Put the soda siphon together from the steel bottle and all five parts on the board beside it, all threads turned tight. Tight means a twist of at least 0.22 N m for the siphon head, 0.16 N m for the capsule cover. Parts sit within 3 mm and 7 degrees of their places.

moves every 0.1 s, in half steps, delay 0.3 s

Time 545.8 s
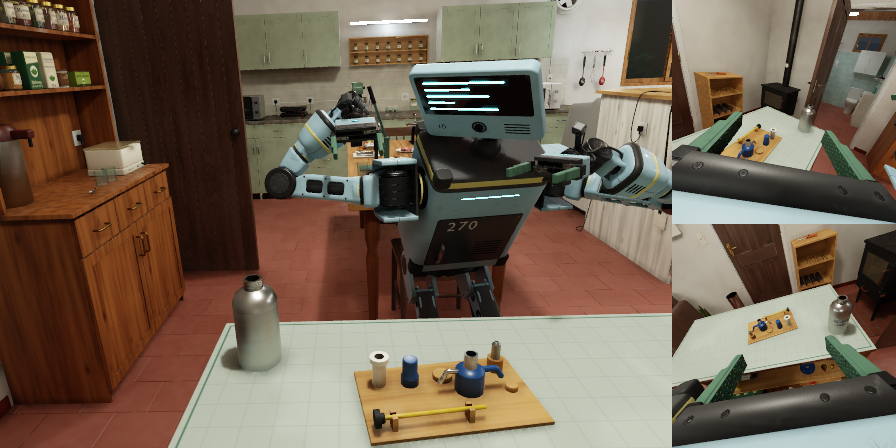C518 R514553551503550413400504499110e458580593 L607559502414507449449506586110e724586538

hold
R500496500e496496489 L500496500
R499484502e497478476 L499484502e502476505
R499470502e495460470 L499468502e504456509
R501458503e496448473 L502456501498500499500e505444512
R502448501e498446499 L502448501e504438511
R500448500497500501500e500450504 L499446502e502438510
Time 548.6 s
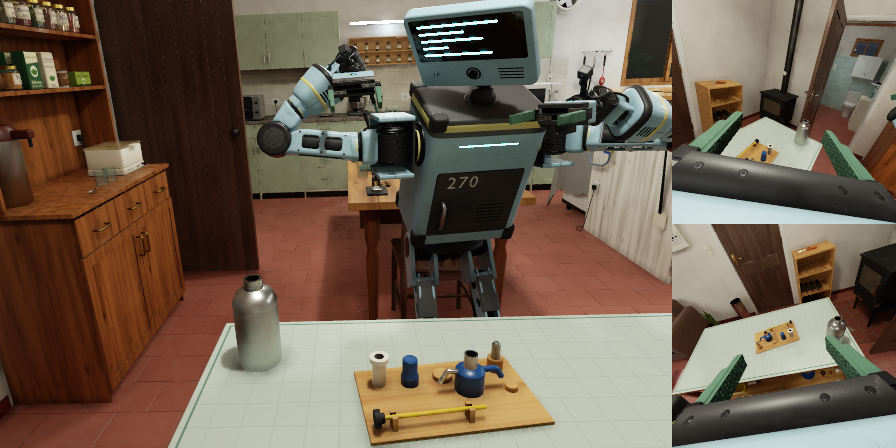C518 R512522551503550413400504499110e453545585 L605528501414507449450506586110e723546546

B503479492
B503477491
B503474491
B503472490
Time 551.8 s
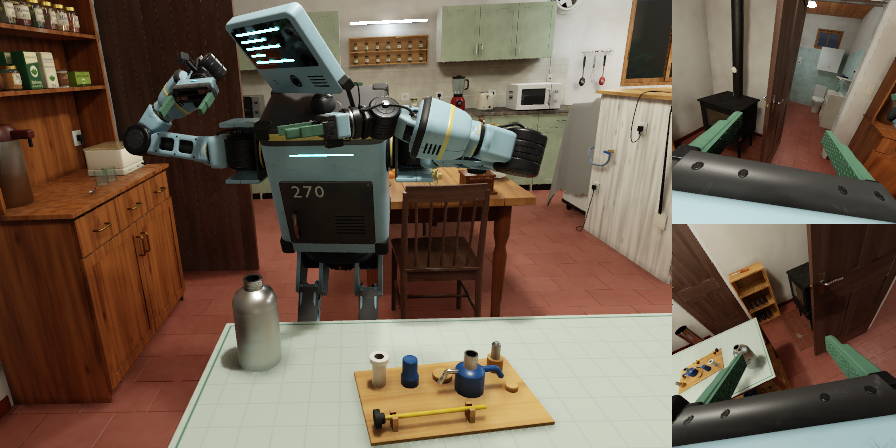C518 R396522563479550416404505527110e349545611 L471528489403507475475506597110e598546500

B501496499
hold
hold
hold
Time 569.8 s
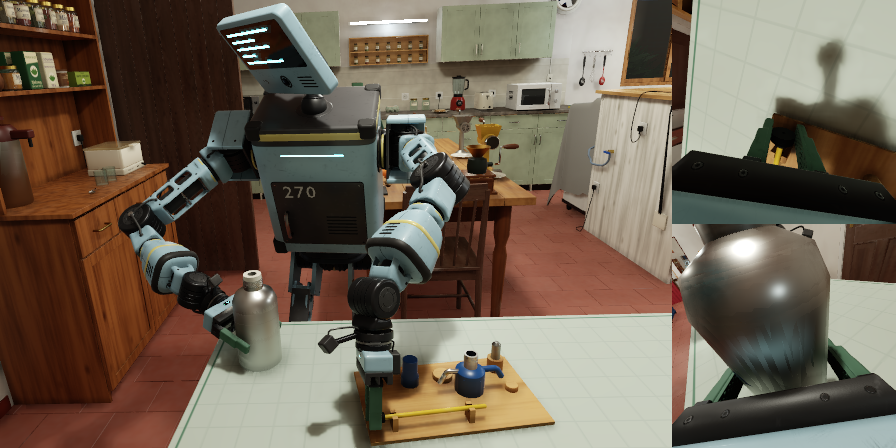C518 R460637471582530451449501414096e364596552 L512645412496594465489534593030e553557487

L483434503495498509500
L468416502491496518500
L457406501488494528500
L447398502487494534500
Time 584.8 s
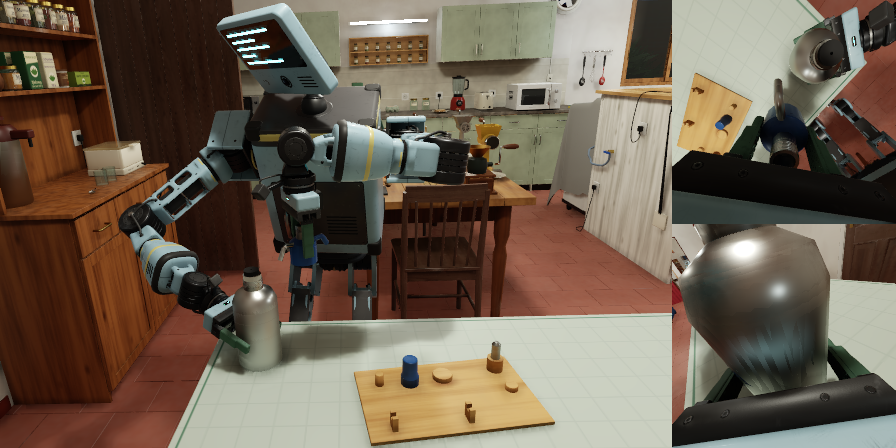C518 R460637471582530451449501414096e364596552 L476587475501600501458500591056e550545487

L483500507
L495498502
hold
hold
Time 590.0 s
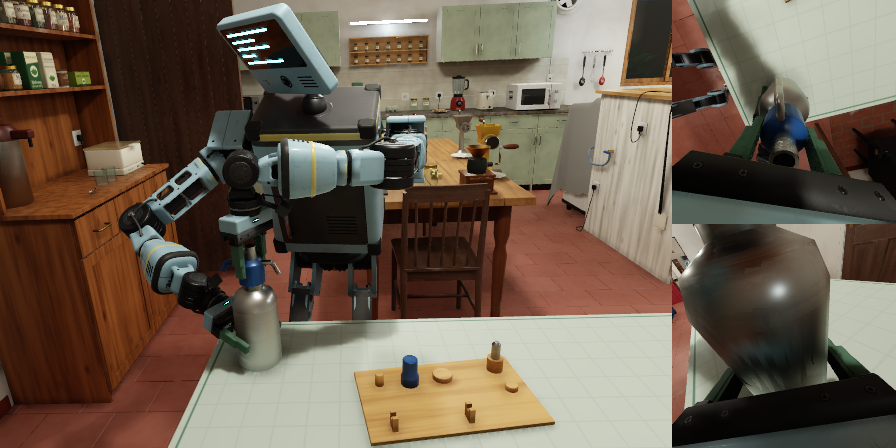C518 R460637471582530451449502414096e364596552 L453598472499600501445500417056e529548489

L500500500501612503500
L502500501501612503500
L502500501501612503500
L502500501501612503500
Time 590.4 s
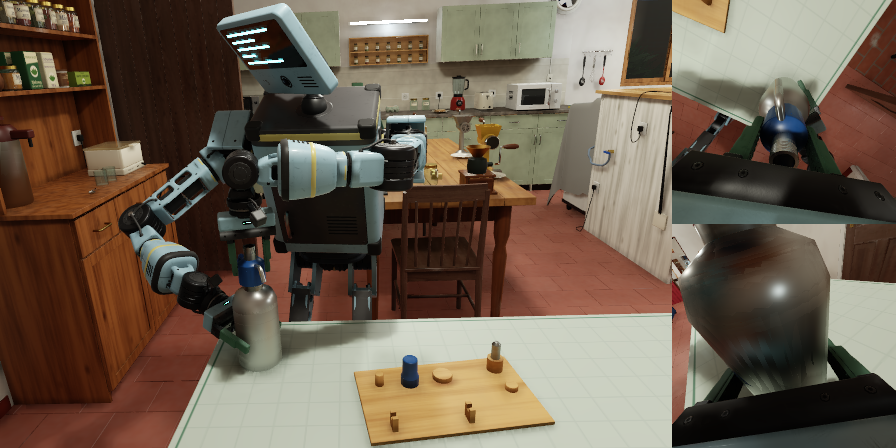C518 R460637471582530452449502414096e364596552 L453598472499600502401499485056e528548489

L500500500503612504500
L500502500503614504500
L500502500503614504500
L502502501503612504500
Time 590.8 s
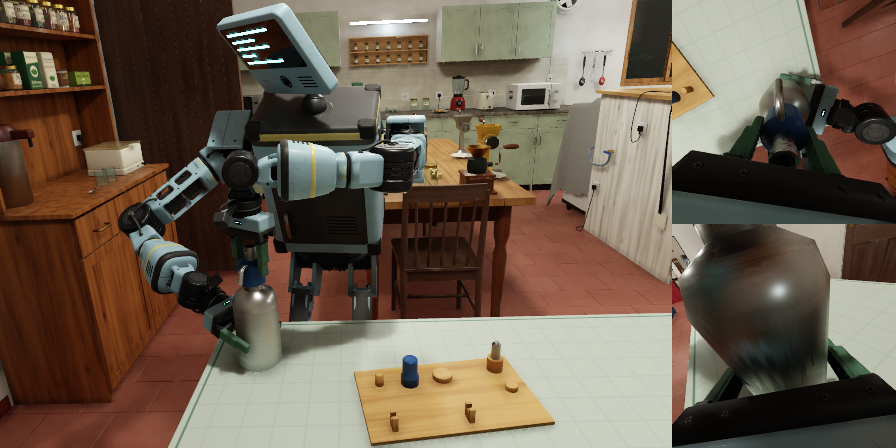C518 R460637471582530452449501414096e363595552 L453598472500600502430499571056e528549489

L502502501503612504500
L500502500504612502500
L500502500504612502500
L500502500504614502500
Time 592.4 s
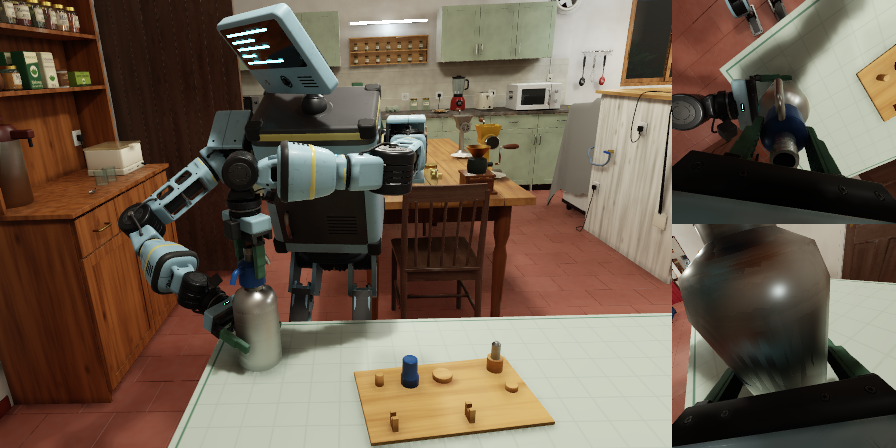C518 R460637471582530452449502414096e364596552 L453599472500600500557500418056e528550489

L500502500501502503500
hold
L500500500
hold
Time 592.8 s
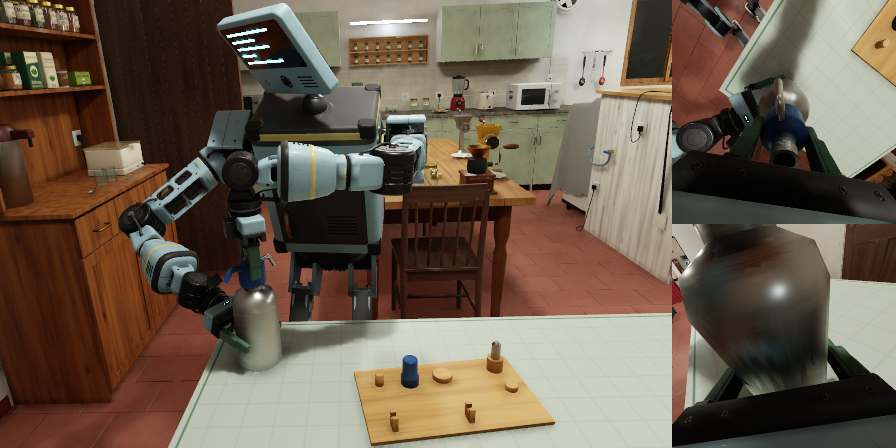C518 R460637471582530451449501414096e364596552 L453599472499600500544500410056e528550489

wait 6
L500500500502500501513
L500500500500500500500
hold
hold
hold
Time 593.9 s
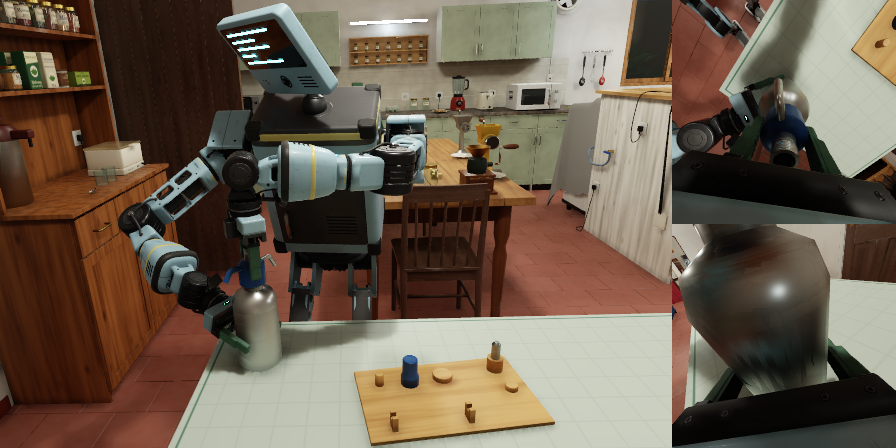C518 R460637471582530452449501414096e364596552 L453599472499600500543500410056e528550489

hold
hold
L500490500500492500500
L500476500502480501500
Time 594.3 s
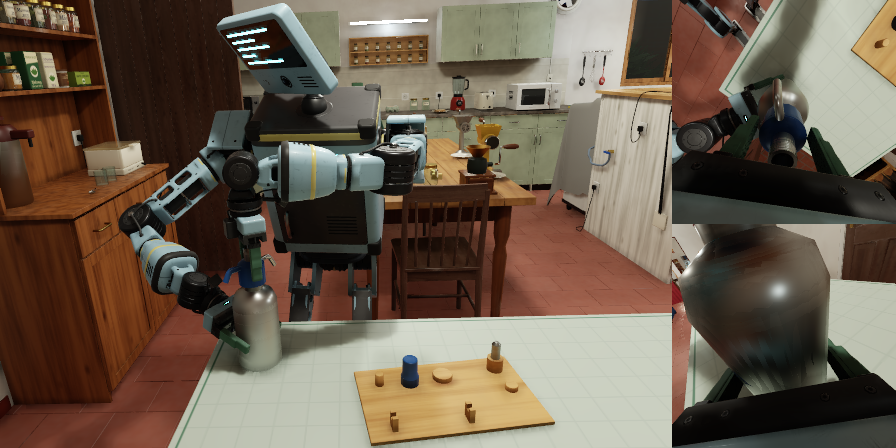C518 R460637471582530451449501414096e364596552 L453599471499600500544500410069e528550489

L500464500502458501500
L500458500501436498500
L500468500501416498500
L500484500501400498500
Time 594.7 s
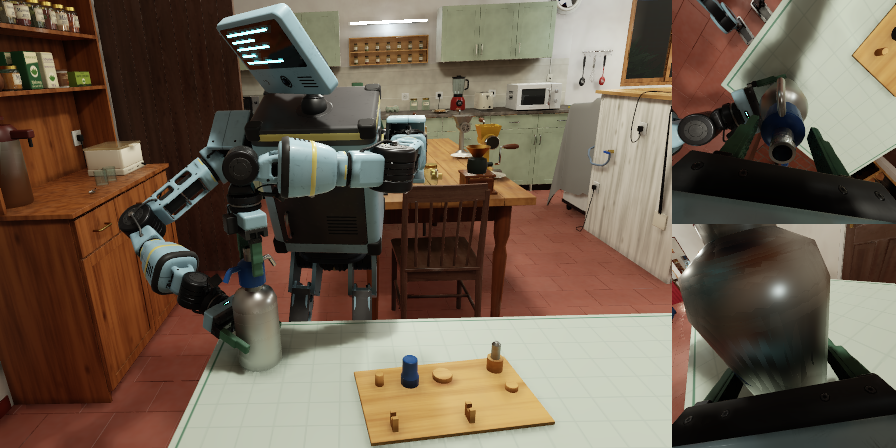C518 R460637471582530451449501414096e364596552 L453595472499600501553501415069e528549489

L500498500501392498500
L500500500501388498500
L500500500500388500500
L500500500500390500500
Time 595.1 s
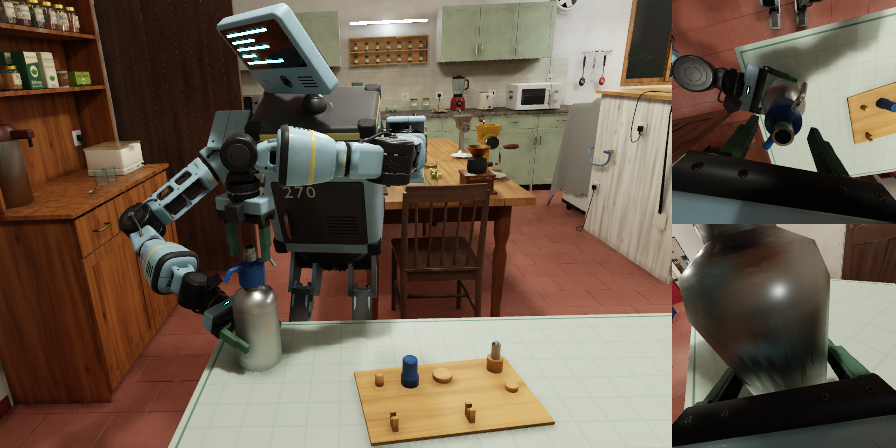C518 R460637471582530451449501414096e364596552 L453590471500600501597501476069e527545490

L500500500501390498500
L500500500501390498500
L500500500498388499500
L502500501498388499500
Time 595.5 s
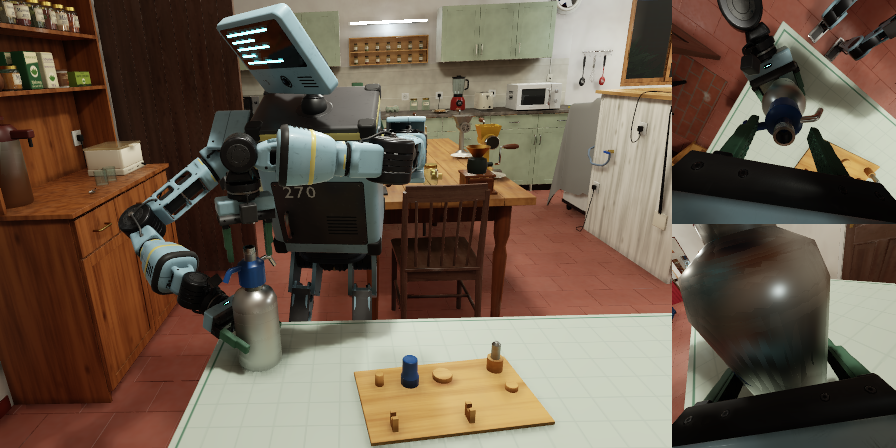C518 R460637471582530451449501414096e364596552 L453590471499600502583500555069e527545490

L502500501501390498500
L500500500501390498500
L498500499500390500500
L500500500500390500500
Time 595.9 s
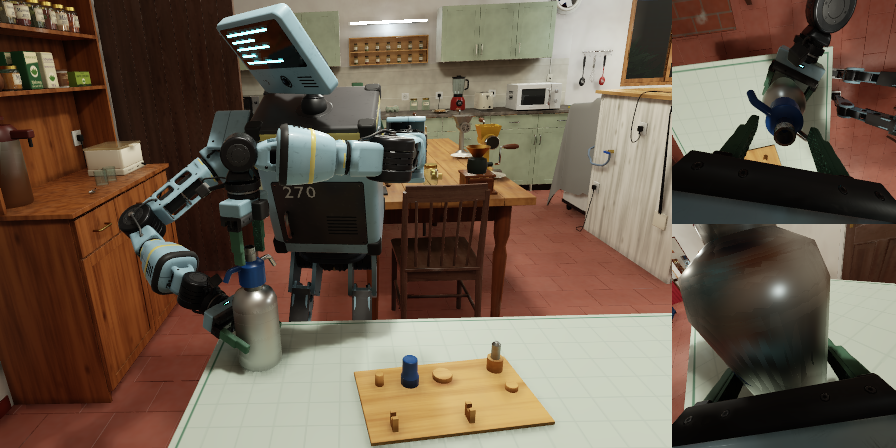C518 R460637471582530451449501414096e364596552 L453590472499600501515499599069e528544490

L500500500501388498500
L500500500499388497500
L500512500498396499500
L499530502500408500500
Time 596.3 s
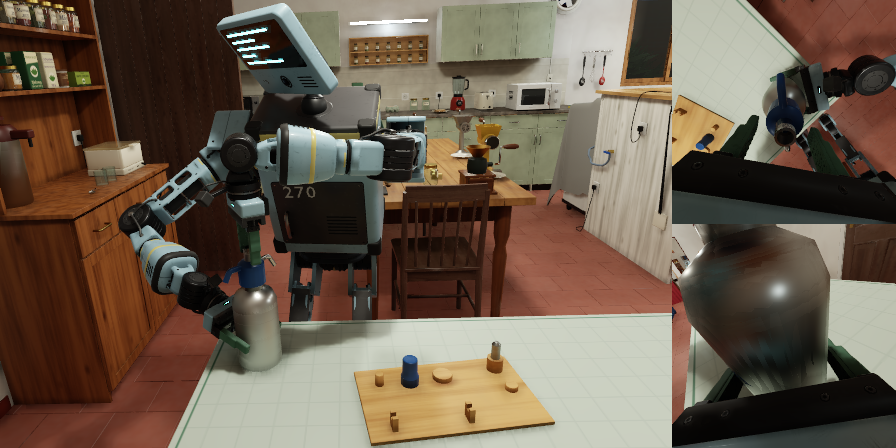C518 R460637471582530451449501414096e364596552 L453590472499600502446498584069e528544490

L502542501501428498500e501512498
L500540500500450500472
L499528502500474500500
L500512500500490500500
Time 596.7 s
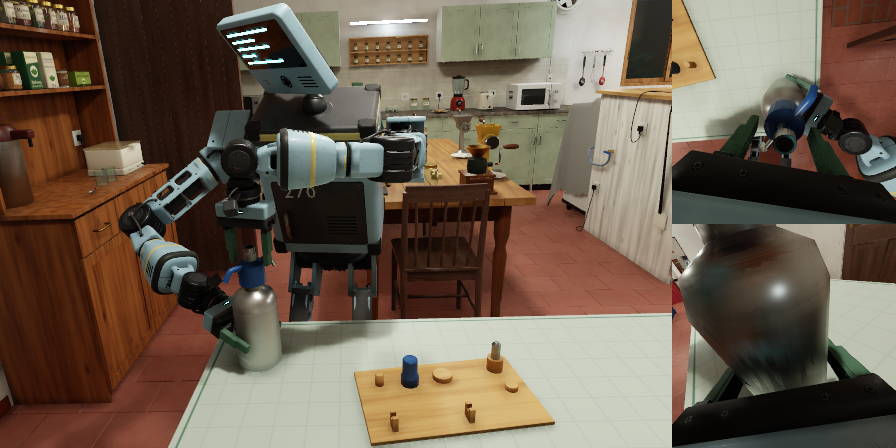C518 R460637471582530451449501414096e364596552 L453594472499600501403499525069e528544490

L502506501
hold
hold
L502506501500524500500
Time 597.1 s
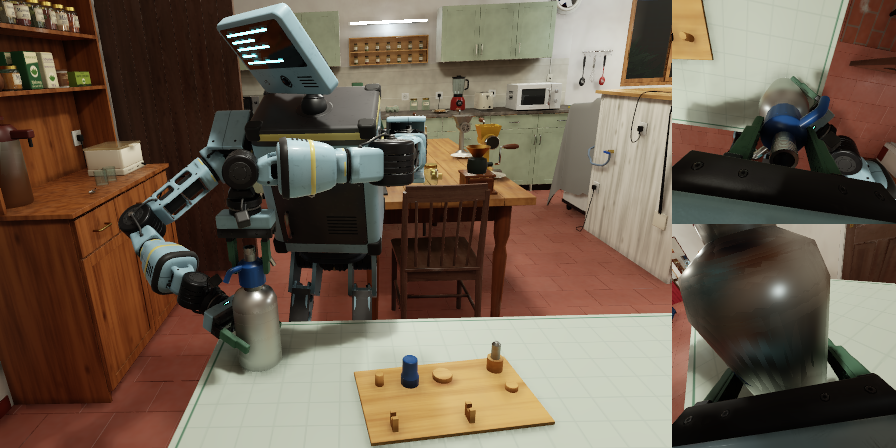C518 R460637471582530451449501414096e364596552 L453598472499600501400499508055e528546489

L502506501500552500500
L502506501500580500500
L500506500500602500500
L500506500500612500500
L502506501501614503500
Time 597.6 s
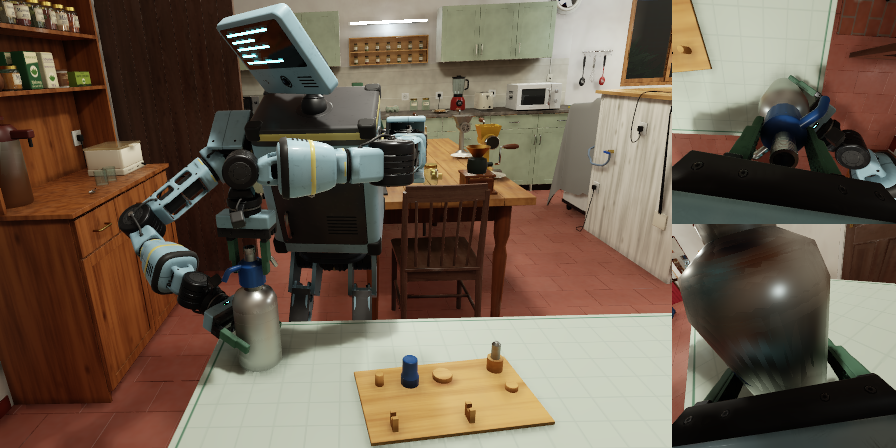C518 R460637471582530451449501414096e364596552 L453598472499600501403499525055e528546489

L502506501501614503500
L502506501501616503500
L500506500502616501500
L503506499502614501500
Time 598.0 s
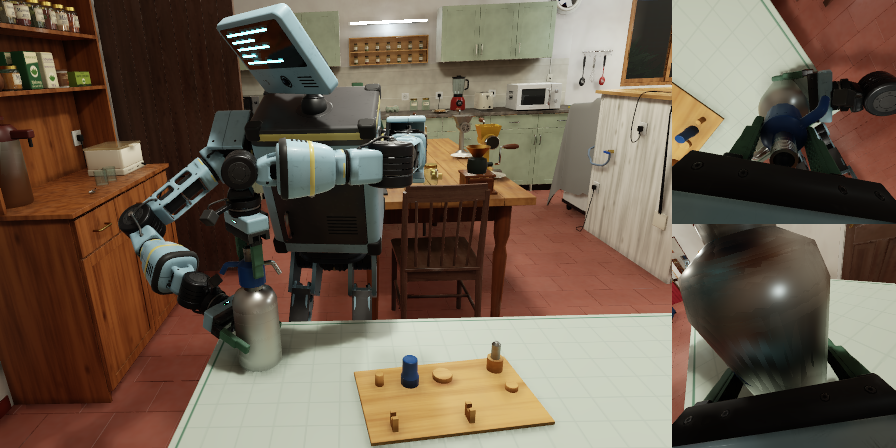C518 R460637471582530451449501414096e364596552 L453598472500600501458499591055e528547489

L503506499502614501500
L503506499502614501500
L501506498502614501500
L501506498502614501500
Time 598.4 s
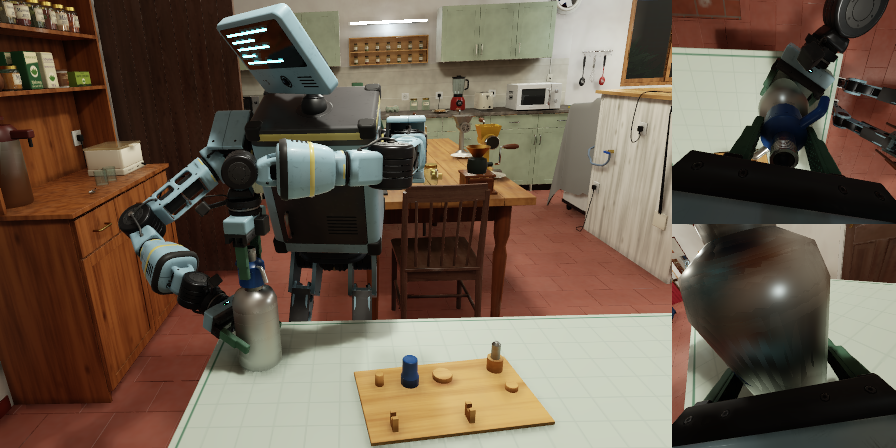C518 R460637471582530451449501414096e364596552 L453598472500600501540500592055e528548489

L501506498502614501500
L501506498502614501500
L501506498501614503500
L501506498501614503500
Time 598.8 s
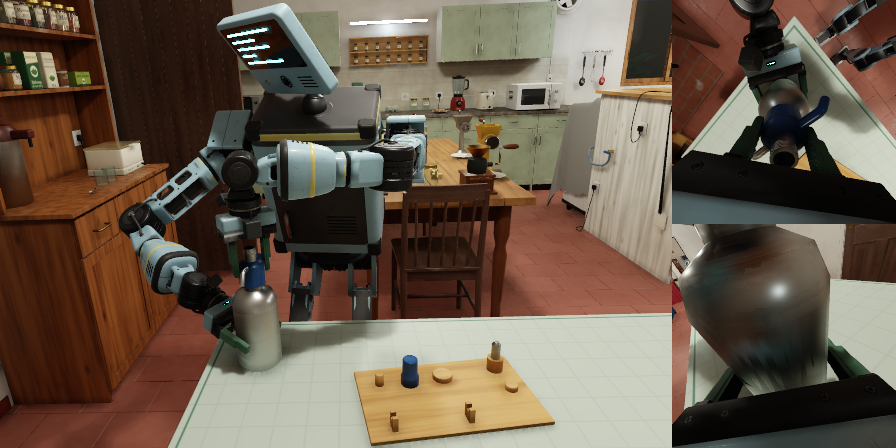C518 R460637471582530451449502414096e364596552 L453598472500600501595500531055e528549489

L501506498501614503500
L500506500501610503500
L500506500501592503500
L500506500502566501500
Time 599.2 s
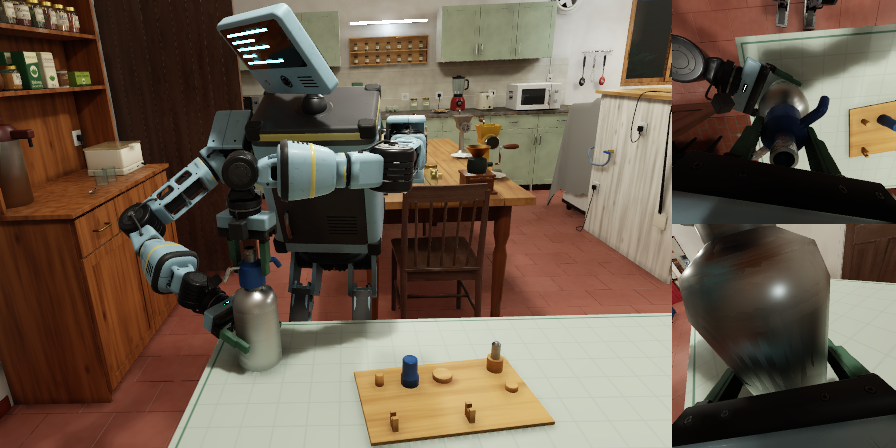C518 R460637471582530451449501414096e364596552 L453598472500600501591501459055e528549489

L500506500502536501500
L501506498502514501500
hold
hold
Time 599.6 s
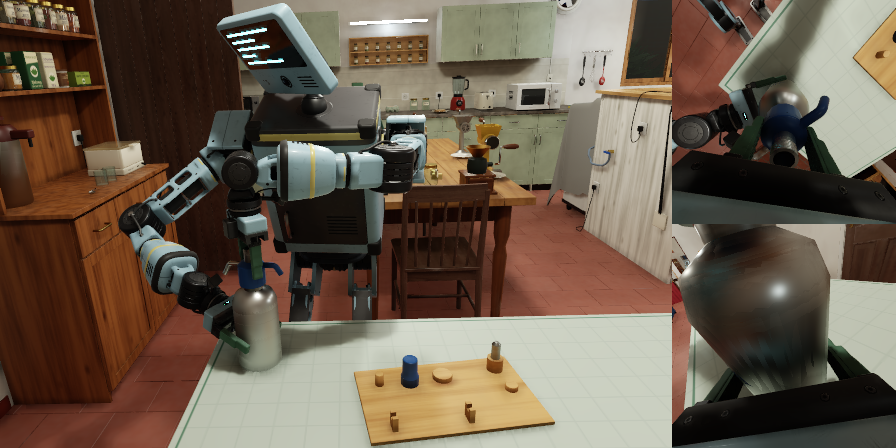C518 R460637471582530451449501414096e364596552 L453599472500600500547500412055e528549489

L500500500500500500500
hold
hold
hold
L500500500500500500513
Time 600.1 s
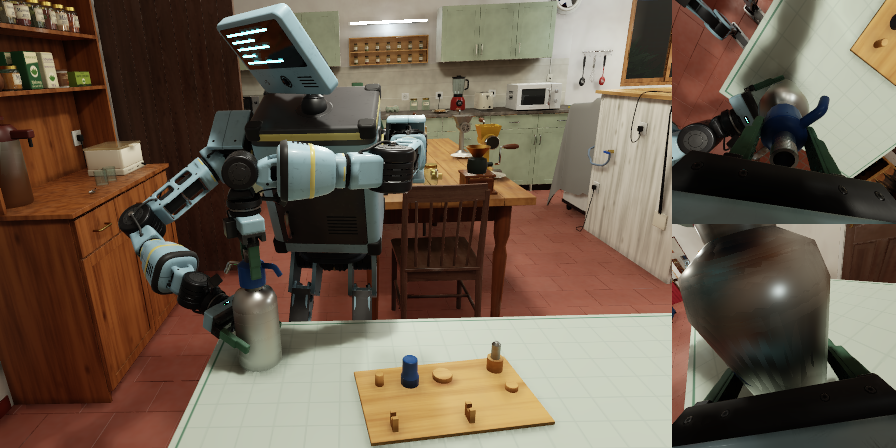C518 R460637471582530451449501414096e364596552 L453599472500600500542500409055e528549489

hold
hold
hold
hold
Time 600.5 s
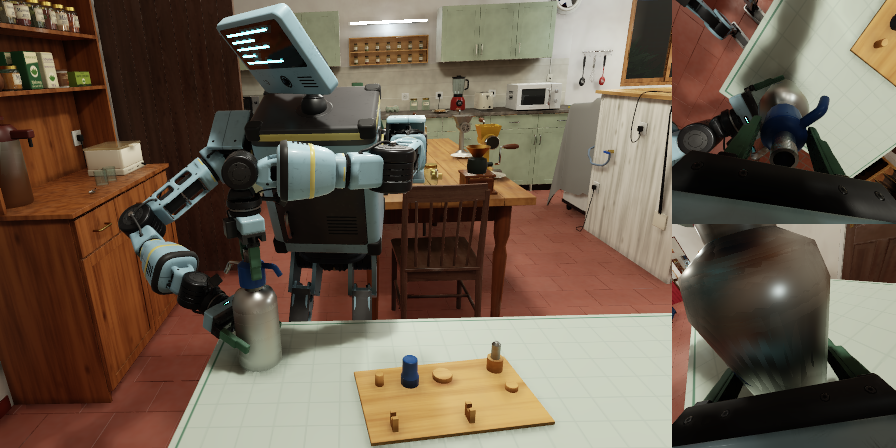C518 R460637471582530451449501414096e364596552 L453599472500600500543500410068e528549489

L500488500502490501500
L501474498502476501500
L501464498502452501500
L500462500500426500500
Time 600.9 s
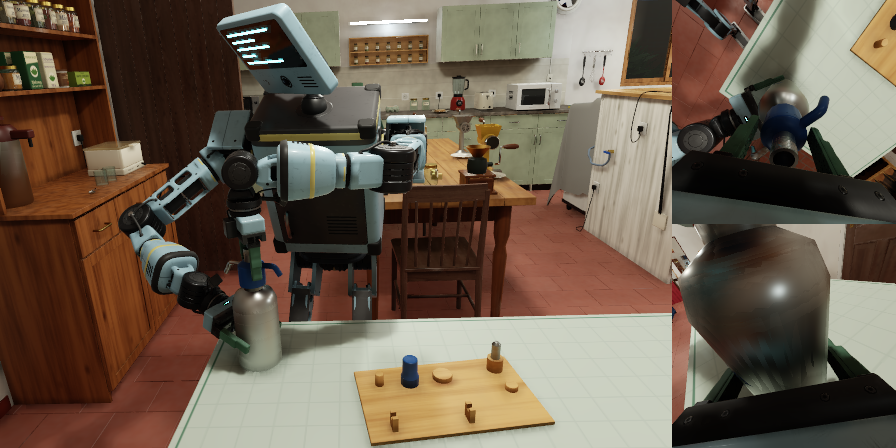C518 R460637471582530451449501414096e364596552 L453598472500600500543500410068e528549489

L500472500501406498500
L500490500501394498500
L500500500501386498500
L500500500500386500500
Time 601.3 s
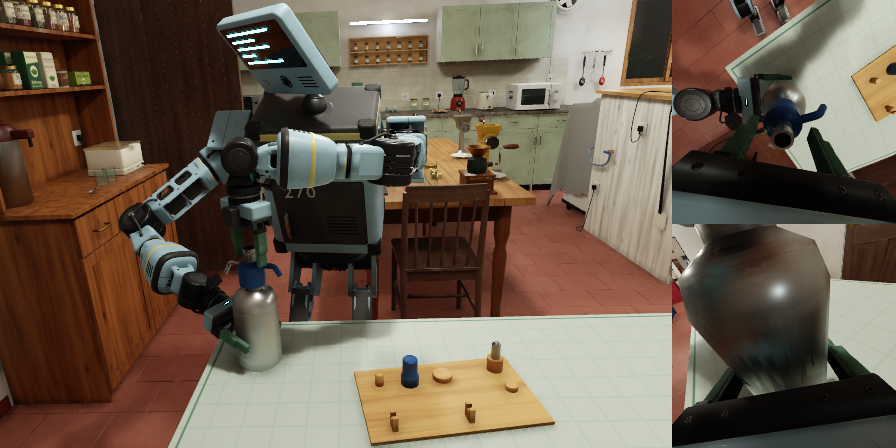C518 R460637471582530451449501414096e364596552 L453590472499600501583501444068e528545490

L500500500498386499500
L500500500499386497500
L499500502501384498500
L500500500500386500500
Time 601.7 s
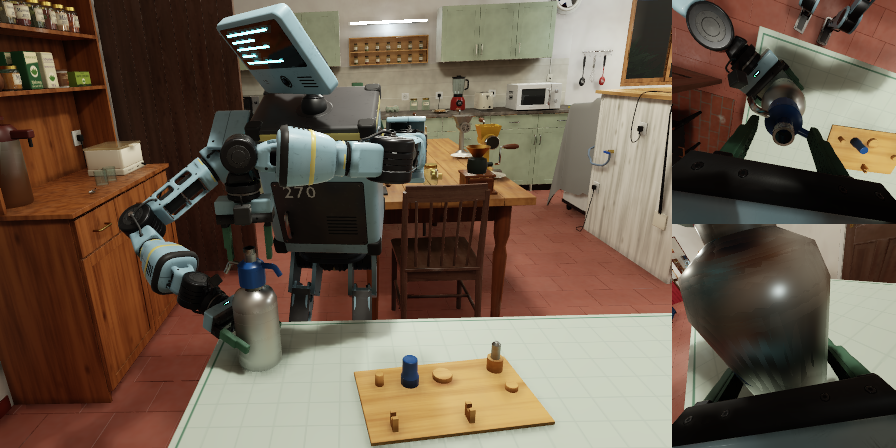C518 R460637471582530451449501414096e364596552 L453590471499600501599501515068e528545490

L500500500500386500500
L500500500500386500500
L500500500501384498500
L500500500501384498500
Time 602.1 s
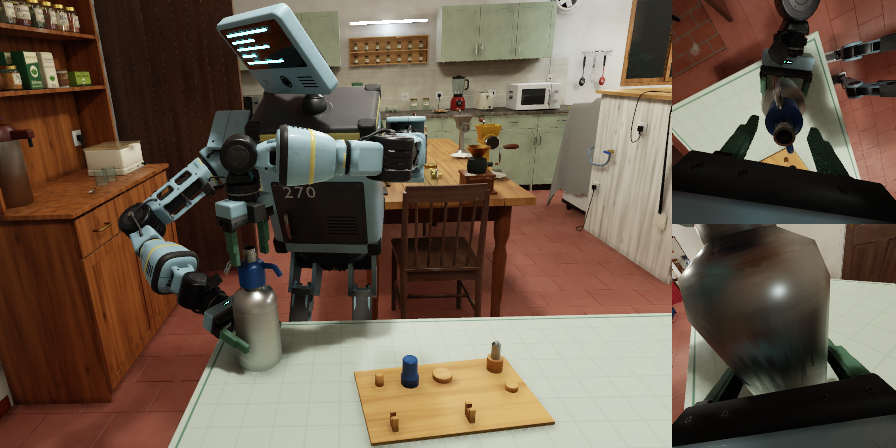C518 R460637471582530451449501414096e364596552 L453590472499600501544499590068e528544490

L500500500499386497500e501486503
L500500500499386497500
L500500500500386500500
L500502500500386500500
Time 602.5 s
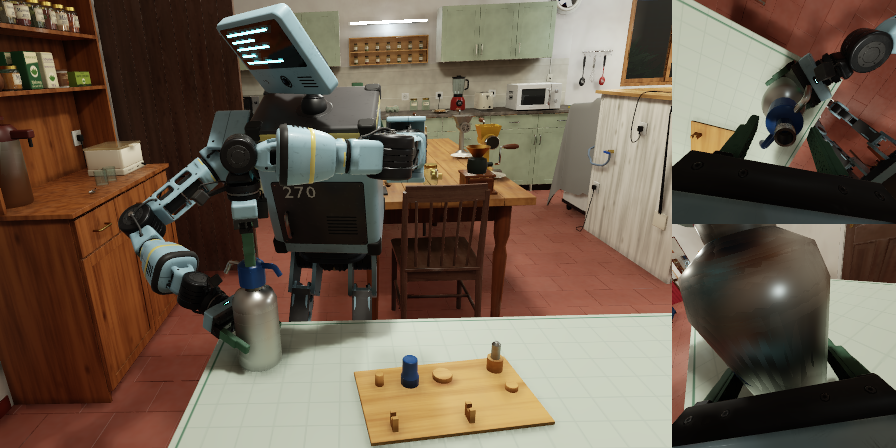C518 R460637471582530451449501414096e364596552 L453590471500600501460498592068e528542490

L502500501499384497500
L500500500501386498500
L500500500500386500500
L500500500500386500500
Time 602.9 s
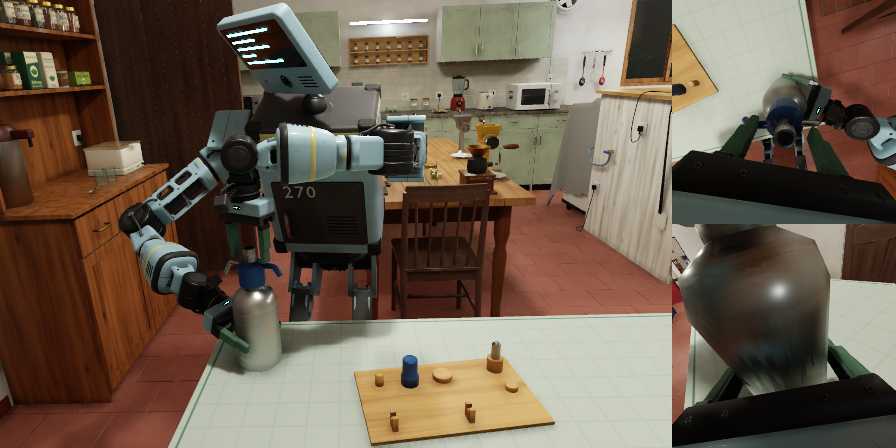C518 R460637471582530451449501414096e364596552 L453590471499600501408499540068e528541490

L500498500501386498500
L500500500501386498500
L500514500499394497500
L502532501501406498500
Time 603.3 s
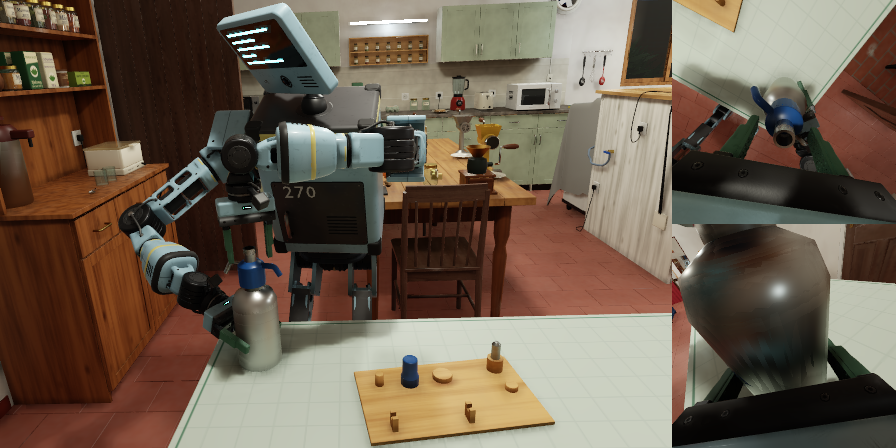C518 R460637471582530451449501414096e364596552 L453590472499600501410500457068e528539490

L499540502500430500500
L499540502500454500472
L499526502500476500500
hold
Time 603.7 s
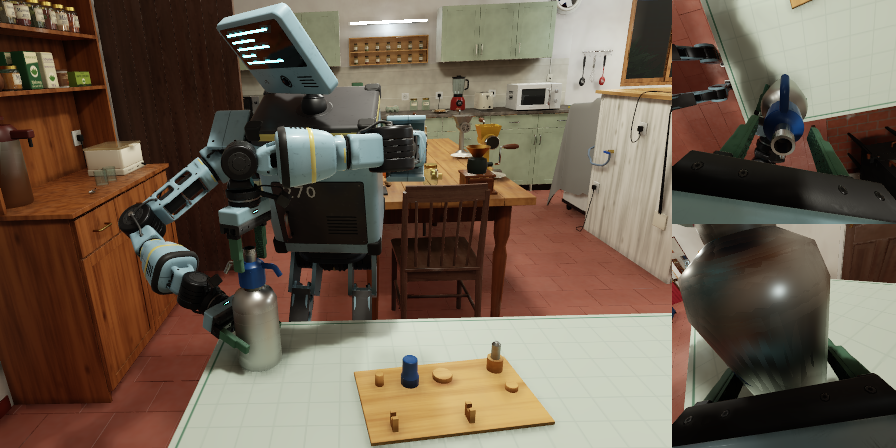C518 R460637471582530451449501414096e364596552 L453595471499600501463501407068e528539490

L500502500
L500500500500500500500
hold
L500500500
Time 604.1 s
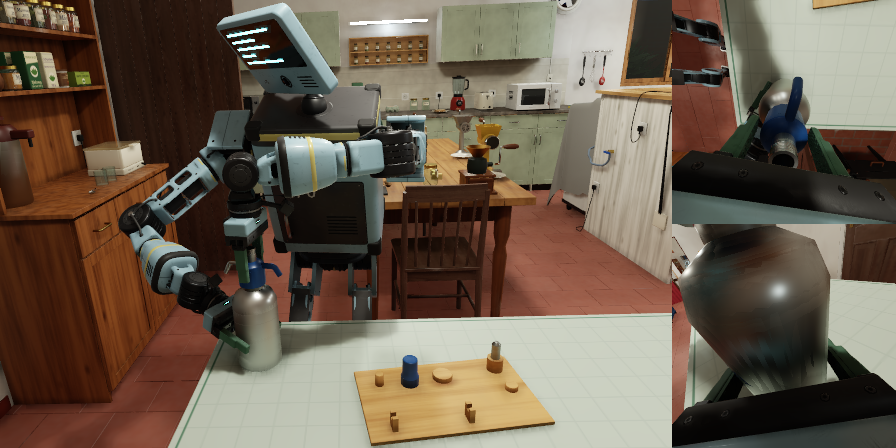C518 R460637471582530451449501414096e364596552 L453599472499600501478501402068e528542490

hold
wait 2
L500500500500524500500
L500500500500552500500
L500500500500580500500
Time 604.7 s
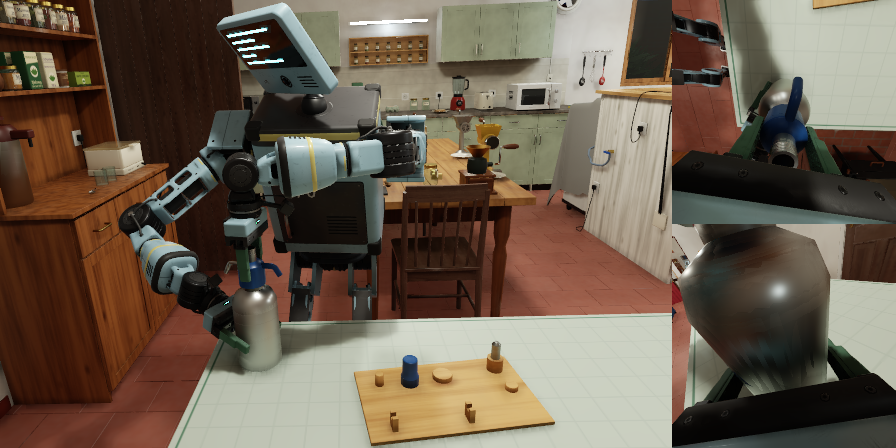C518 R460637471582530451449501414096e364596552 L453599472499600501478501402056e528542490

L500500500499602502500
L500500500501614503500
L500500500501614503500
L500500500499614502500
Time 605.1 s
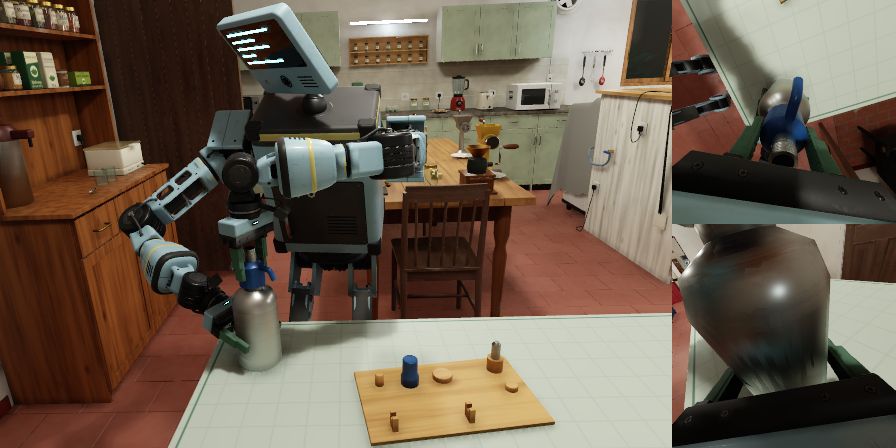C518 R460637471582530451449501414096e364596552 L453599472500600501430501429056e528543490

L500500500501614503500
L500500500501614503500
L500500500501616503500
L500500500501616503500
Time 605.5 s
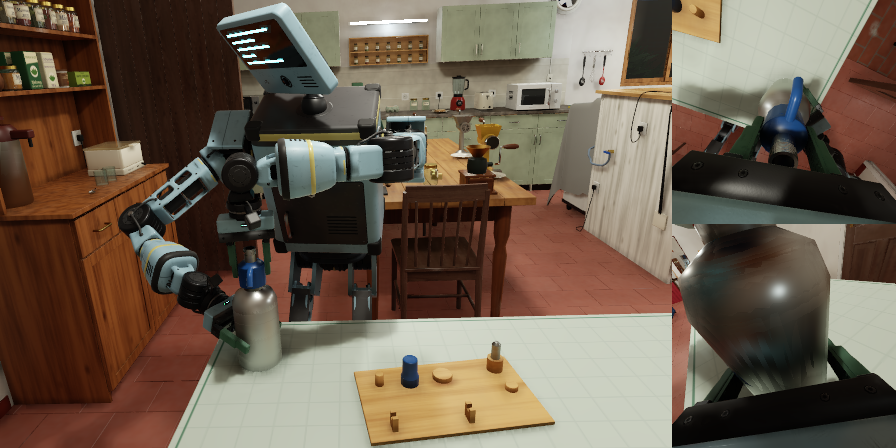C518 R460637471582530451449501414096e364596552 L453599472500600501400500507056e528545490

L500500500501614503500
L502500501503614504500
L502500501503614504500
L499500502504616502500
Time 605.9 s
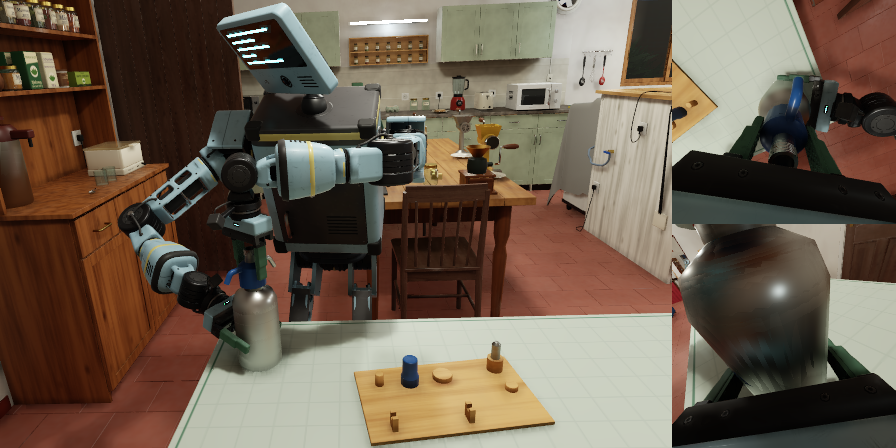C518 R460637471582530451449501414096e364595552 L453599472500600500441500580056e528546489

L499500502504616502500
L501500503504614502500
L502500501504614502500
L502500501503614499500
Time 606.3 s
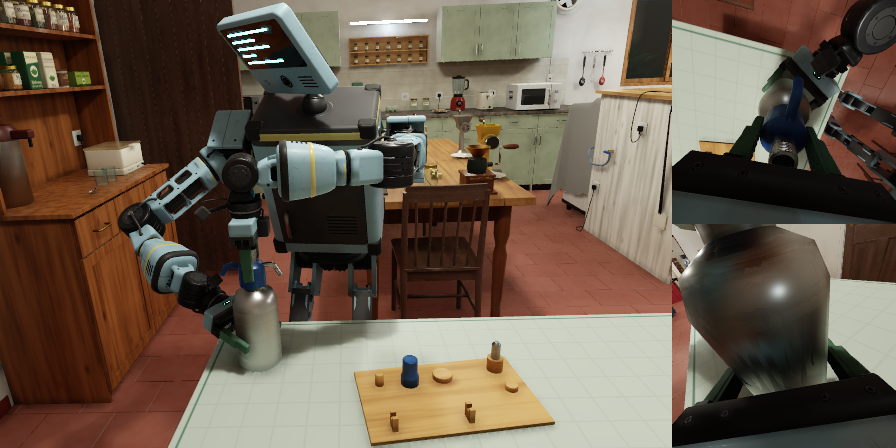C518 R460637471582530451449502414096e363595551 L453600471500600500512500599056e528547489

L502500501503616499500
L502500501503616499500
L503500499501614498500
L501500498500614500500
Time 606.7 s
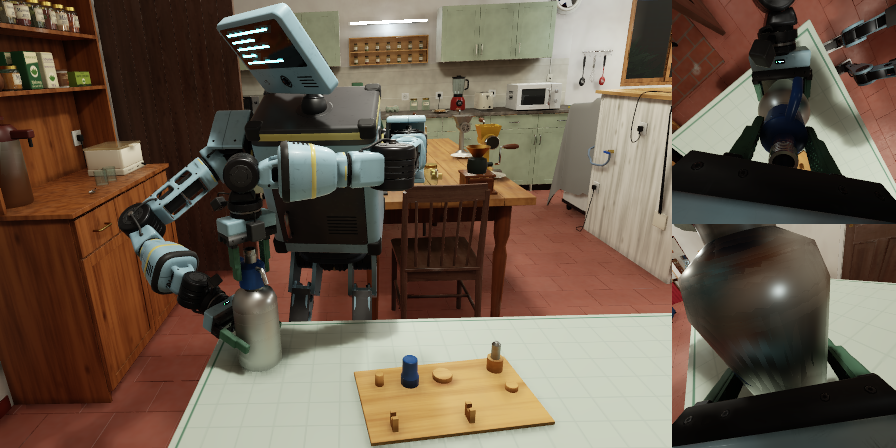C518 R460637471582530451449502414096e364596552 L453600472499600500588501547056e529548489

L501500498500614500500
L500500500500614500500
L500500500500610500500
L500500500500592500500
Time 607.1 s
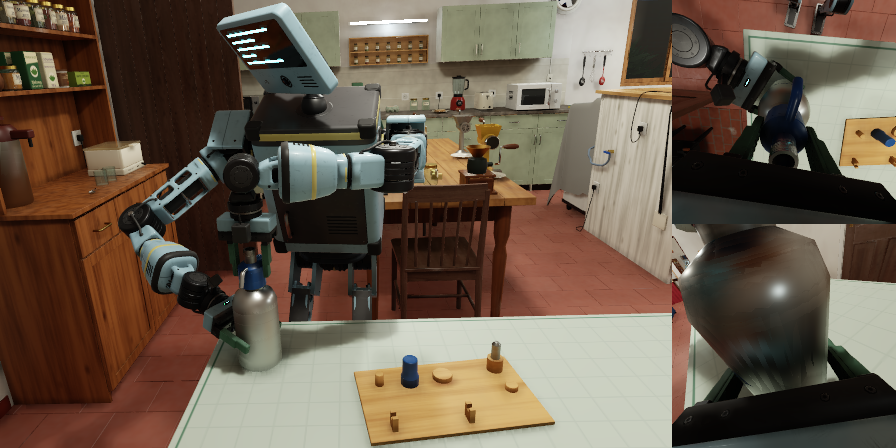C518 R460637471582530451449502414096e364596552 L453600472499600501596501473056e529549489

L500500500500566500500
L500500500500536500500
hold
hold
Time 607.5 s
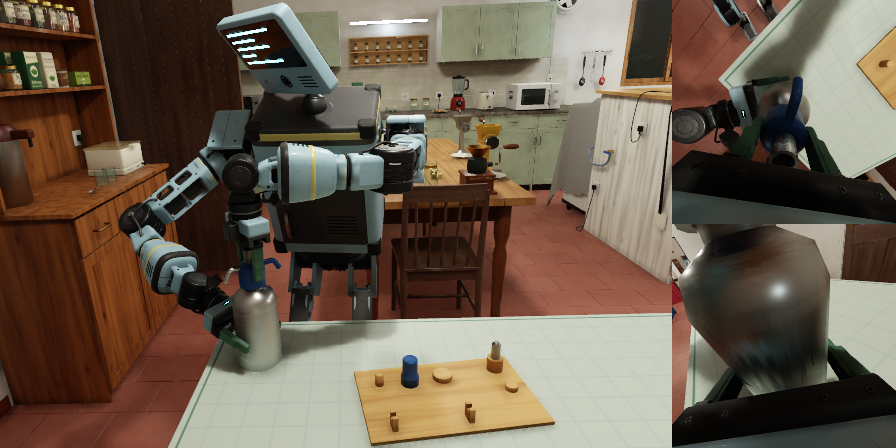C518 R460637471582530451449501414096e364596552 L453600472500600501553501416056e528550489

L500500500500500500513
hold
hold
hold
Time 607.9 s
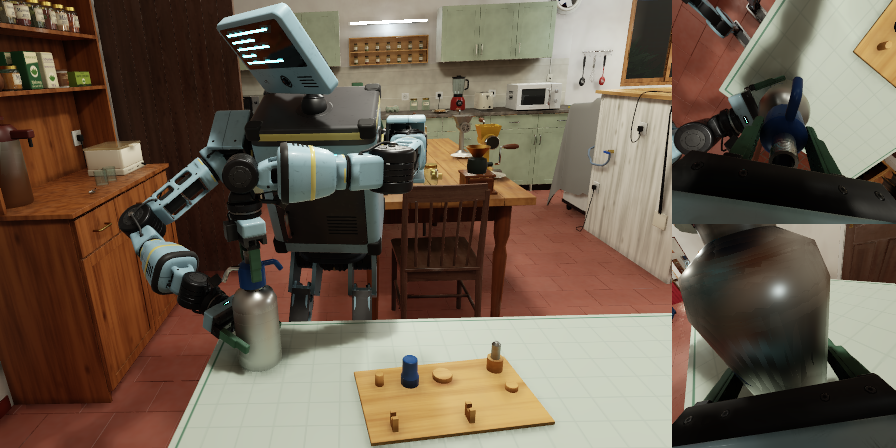C518 R460637471582530451449501414096e364596552 L453600472500600501545501411056e528550489

L500496500502498501500
L500482500500486500500
L501468498500470500500
L500460500500446500500
L500462500501422498500
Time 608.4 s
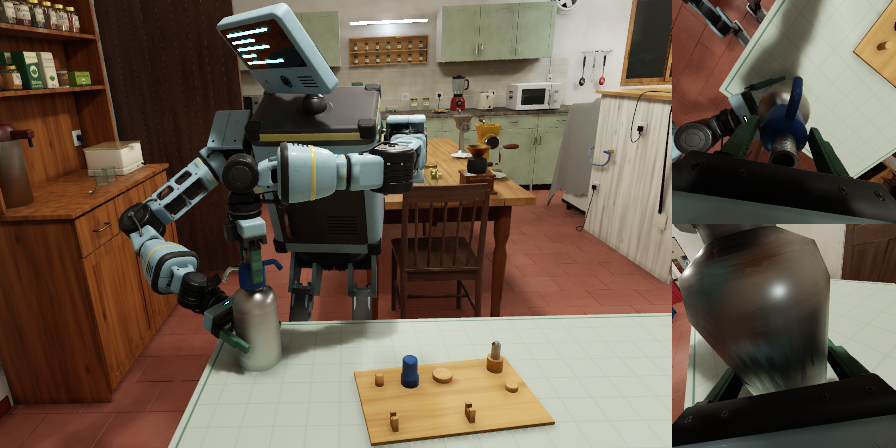C518 R460637471582530451449501414096e364596552 L453600472499600501545501411069e528550489

L500474500501404498500e498476504
L500492500500394500500
L501500498498388499500
L502502501501386498500
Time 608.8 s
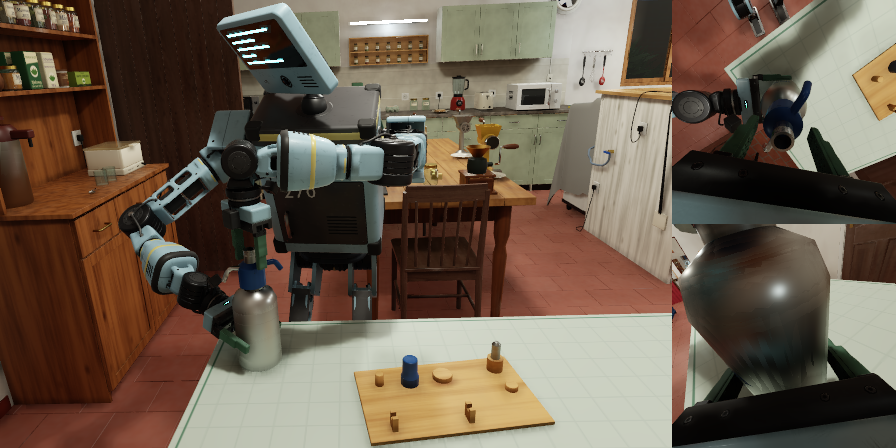C518 R460637471582530451449501414096e364596552 L453591472500600501581501442069e528544490

L499500502501386498500
L500500500500386500500
L500500500500388500500
L500500500500386500500
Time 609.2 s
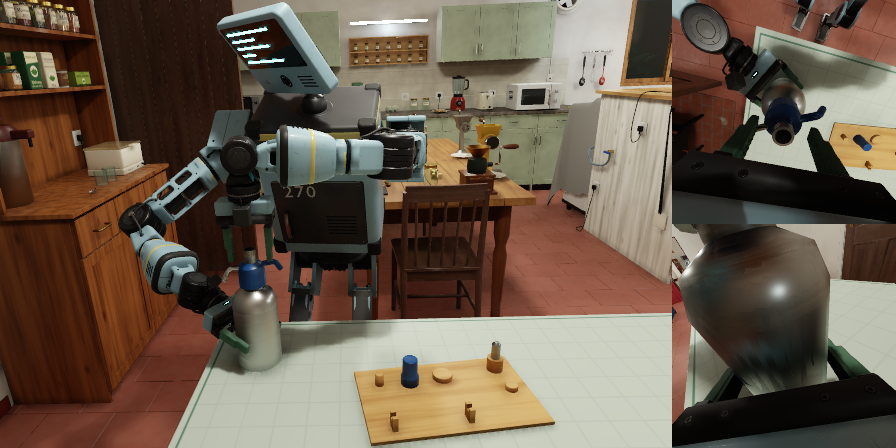C518 R460637471582530451449501414096e364596552 L453591472500600501599500511069e528543490

L500500500501386498500
L500500500501388498500
L500500500499386497500e501486503
L500500500499386497500
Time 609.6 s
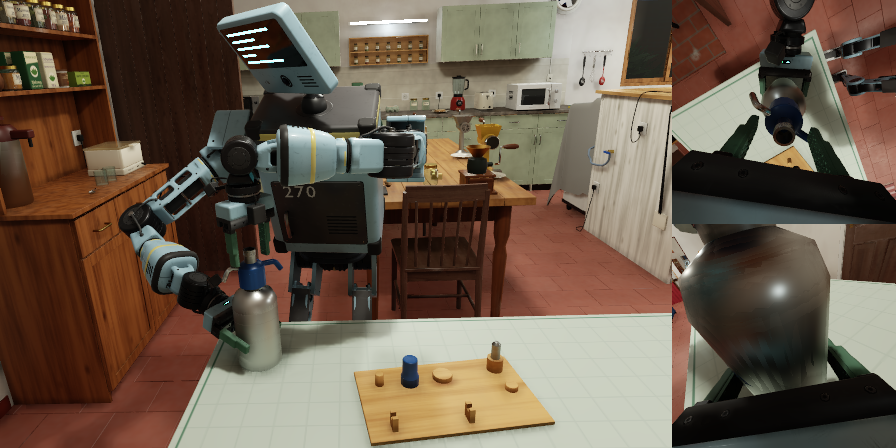C518 R460637471582530451449501414096e364596552 L453591472499600501557500582069e528542490

L500498500500386500500
L500498500500386500500
L502500501501386498500
L500500500501388498500
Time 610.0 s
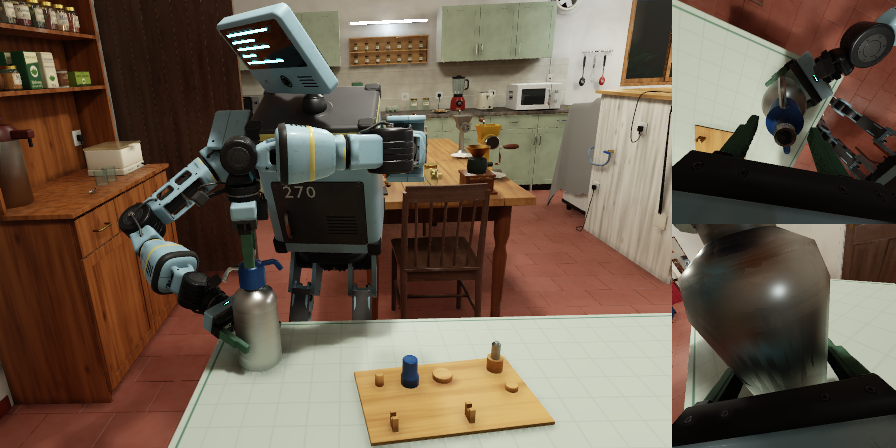C518 R460637471582530451449501414096e364596552 L453591472500600501476499597069e528540490

L500500500499386497500
L500500500499386497500
L500500500500386500500
L500500500500386500500e501484503
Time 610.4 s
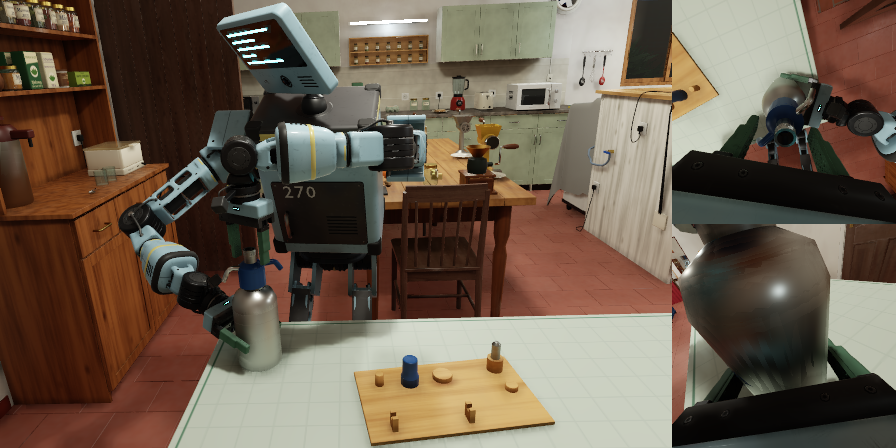C518 R460637471582530451449501414096e364596552 L453591472499600502411499546069e528538490

L502500501501388498500
L500502500499388497500
L500518500499396497500
L500534500500410500500
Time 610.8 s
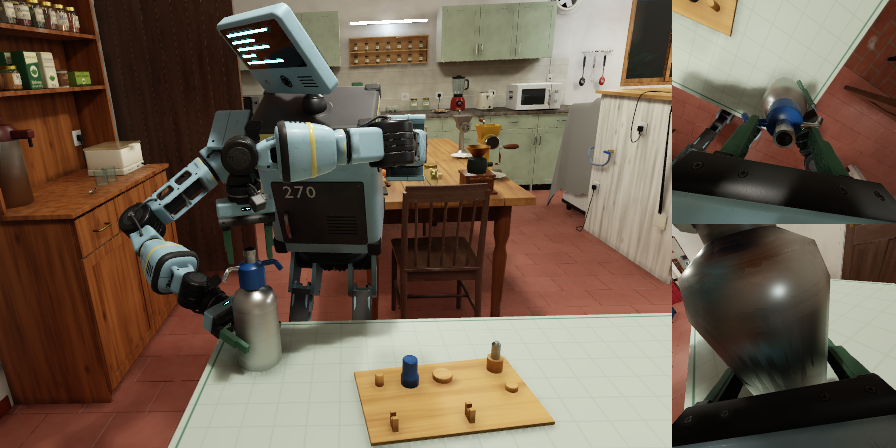C518 R460637471582530451449501414096e364596552 L453591471499600501411500454069e528535491

L499542502500436500500
L500538500500460500472
L499522502500480500500
hold
